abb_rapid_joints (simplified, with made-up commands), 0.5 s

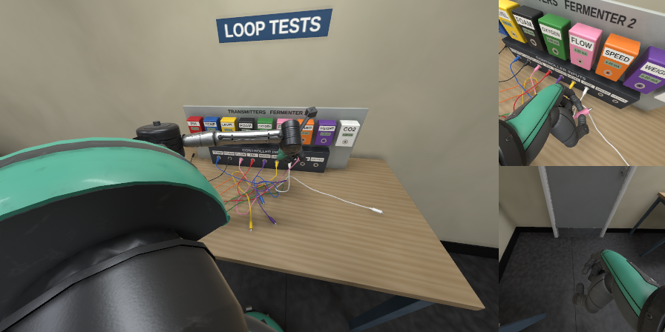R joints -4 38 22 130 22 -99 87, 420 -418 177, 38 26 -89, 26 -95 -17, 10, tips 18 29 106, 18 65 108, 7 43 74, -10 40 66, -22 39 59. L joints 53 72 -57 113 40 -78 141, 535 355 161, 54 -29 -79, -12 -95 27, 0, tips 17 -35 106, 19 -56 109, 7 -45 62, -10 -43 56, -22 -42 51. Torso joints 293. Base. Head 51 37. Camera 88 68 559, 45 63 -64, 78 -62 -6
T_ROB_R: MoveAbsJ [-4.0,38.5,21.7,130.1,22.1,-99.2,87.3], v10, fine, tool0;
T_ROB_R: g_MoveTo 9.9;
T_ROB_R: Set_thumb [17.7,29.1,106.4];
T_ROB_R: Set_index [17.7,64.6,107.9];
T_ROB_R: Set_middle [6.5,43.4,73.9];
T_ROB_R: Set_ring [-9.5,39.6,65.9];
T_ROB_R: Set_little [-21.7,38.9,59.4];
T_ROB_L: MoveAbsJ [53.2,71.6,-57.0,113.1,40.3,-78.4,141.4], v10, fine, tool0;
T_ROB_L: g_MoveTo 0.2;
T_ROB_L: Set_thumb [16.6,-35.4,106.0];
T_ROB_L: Set_index [18.7,-56.0,108.6];
T_ROB_L: Set_middle [6.5,-45.2,62.2];
T_ROB_L: Set_ring [-9.9,-42.8,55.6];
T_ROB_L: Set_little [-21.5,-41.6,50.9];
Set_torso [293.1];
Set_base [0.0,0.0,0.0];
Set_head [51.5,36.9];

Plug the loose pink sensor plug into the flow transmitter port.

T_ROB_R: Set_thumb [17.7,28.8,106.9];
T_ROB_R: Set_index [17.6,64.8,108.3];
T_ROB_R: Set_middle [6.5,43.4,74.1];
T_ROB_R: Set_ring [-9.5,39.7,65.9];
T_ROB_R: Set_little [-21.6,38.8,59.4];
T_ROB_L: MoveAbsJ [55.2,70.1,-52.4,111.9,48.3,-92.9,155.1], v80, fine, tool0;
T_ROB_L: g_MoveTo 0.0;
T_ROB_L: Set_thumb [19.6,-53.1,95.3];
T_ROB_L: Set_index [22.1,-39.3,97.1];
T_ROB_L: Set_middle [6.5,-44.5,62.8];
T_ROB_L: Set_ring [-10.0,-43.1,55.4];
T_ROB_L: Set_little [-21.0,-41.1,51.8];
Set_base [0.0,0.1,0.0];
